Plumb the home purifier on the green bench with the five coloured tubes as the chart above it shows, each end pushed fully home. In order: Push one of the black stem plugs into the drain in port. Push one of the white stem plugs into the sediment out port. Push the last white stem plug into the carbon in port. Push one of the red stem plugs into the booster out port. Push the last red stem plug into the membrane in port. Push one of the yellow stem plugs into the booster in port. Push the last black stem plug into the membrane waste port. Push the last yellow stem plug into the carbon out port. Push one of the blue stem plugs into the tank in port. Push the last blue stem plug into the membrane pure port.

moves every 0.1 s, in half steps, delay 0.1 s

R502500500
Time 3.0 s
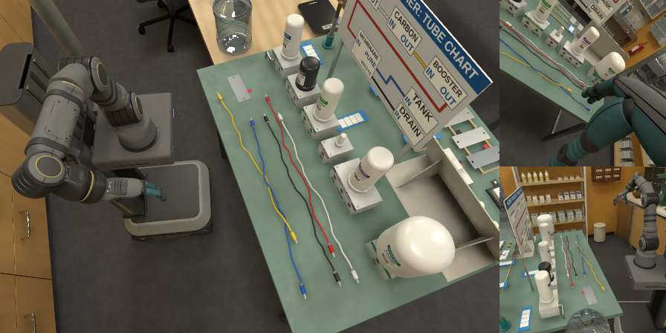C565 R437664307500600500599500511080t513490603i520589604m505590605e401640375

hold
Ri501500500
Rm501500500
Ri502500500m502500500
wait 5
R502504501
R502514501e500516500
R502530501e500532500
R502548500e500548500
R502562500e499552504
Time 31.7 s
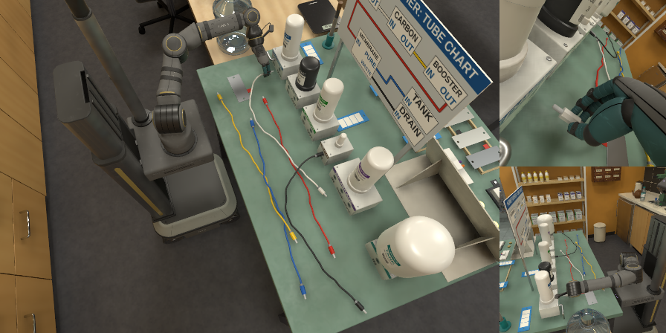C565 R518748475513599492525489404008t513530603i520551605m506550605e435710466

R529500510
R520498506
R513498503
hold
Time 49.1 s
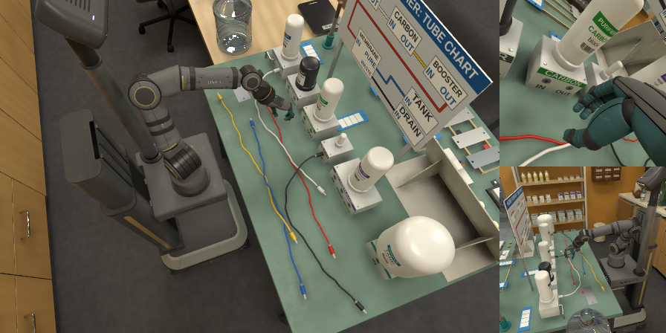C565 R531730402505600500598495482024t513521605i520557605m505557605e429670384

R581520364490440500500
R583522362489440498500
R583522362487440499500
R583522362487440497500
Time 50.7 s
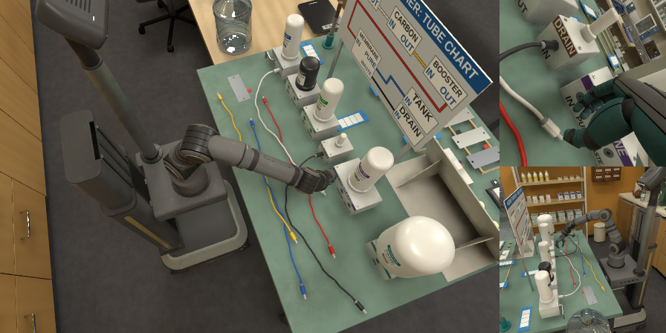C565 R564744347512599492579496562024t513521605i520557605m505557605e467672347

R499506502
R497512505500498500500
R495528505500496500500
R495540505
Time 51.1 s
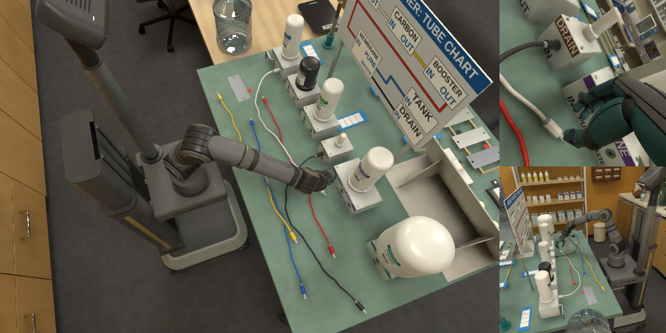C565 R563746347512599492578496562024t513521605i520557605m505557605e468672346

R497550503500496500500
R499550502
R500542500
R500530500
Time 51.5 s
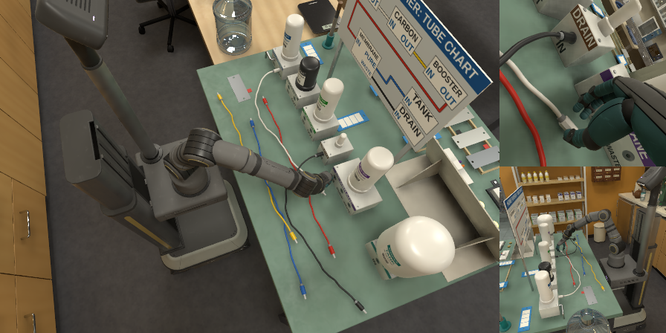C565 R563754348512599492577496564024t513521605i520557605m505557605e470674344

hold
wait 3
Rt500501500
Rt501506498i499497499m500497499
Rt501513497i499494499m500494498
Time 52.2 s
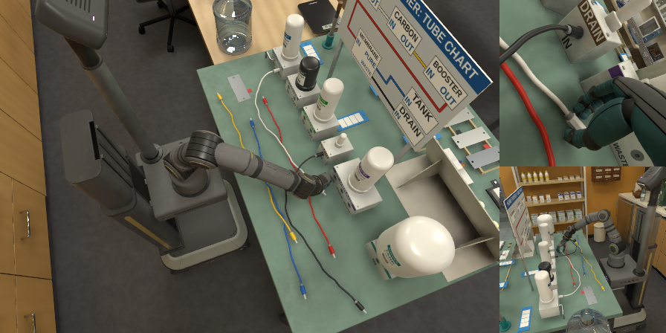C565 R563756348512599492577496564024t512521604i520557605m505557605e470674343

Rt502518495i499491498m500492497
Rt501515495m500493497
Rt501511496i499493498m499494498
Rt501511496m499493498
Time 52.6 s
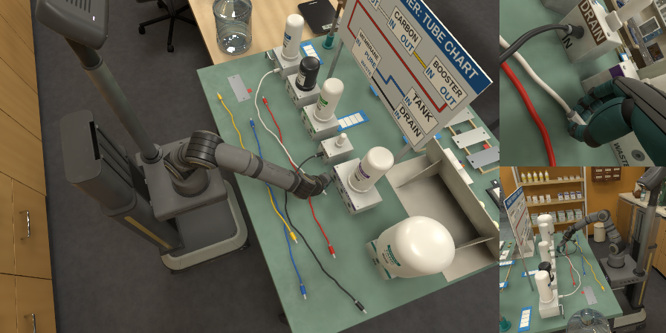C565 R563756348512599492577496564010t513530602i520553605m506553604e470674343

Ri499492498
Rt501512496
Rt501513496i499492498m500493498
hold
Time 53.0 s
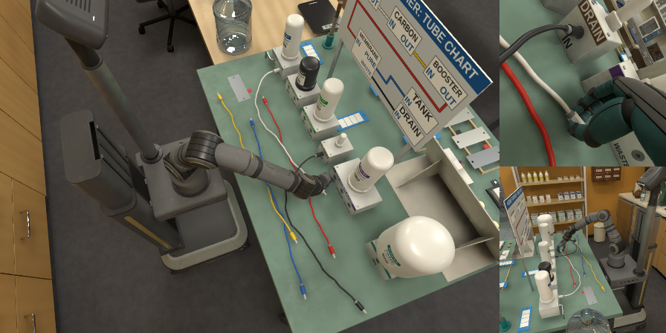C565 R563756348512599492577496564010t513530603i519552605m505552604e470674343

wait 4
R500502500
hold
hold
R500496500t502518492i499489496m499491496
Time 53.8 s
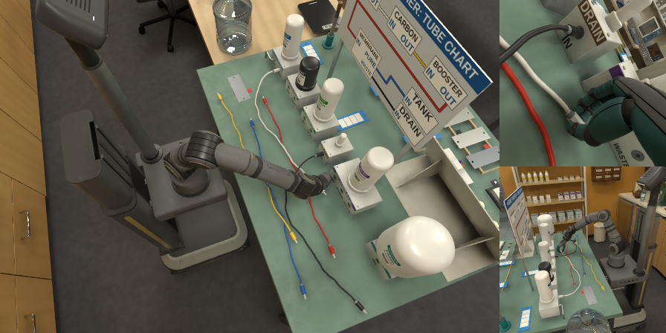C565 R563756348512599492577496564009t513530603i519552605m505552604e470674343

R500488500t502519492m499490496
R499478502500494500500i499488496
R496472507500484500500t502519492m500490496
R491476512500468500500
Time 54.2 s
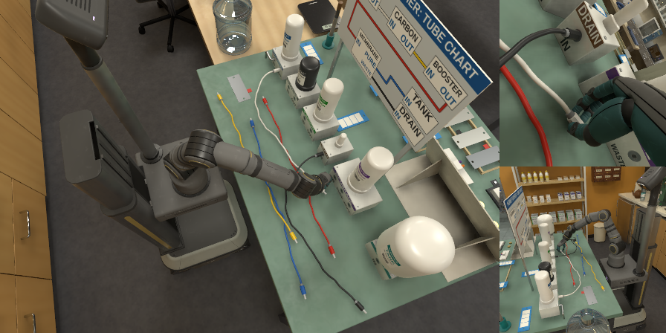C565 R562753348512599492575496566009t513530603i520551605m505551604e469674344

R486484518500452500500
R479494523500436502500
R476496528500424500500
R472496531500420500500
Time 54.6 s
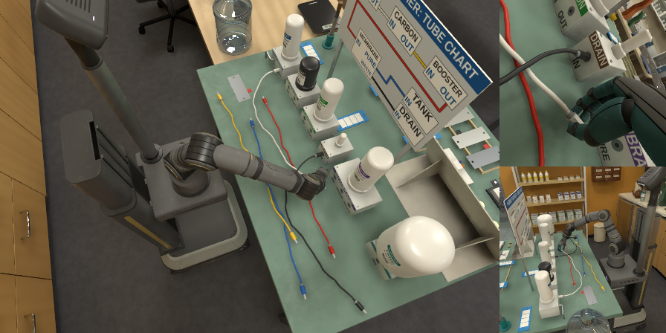C565 R559751352514599496549496587009t513530603i520551605m505551604e471676341

R473490533499418496500
R472480531498420492500
R475468533499422488500
R475462534501432485500
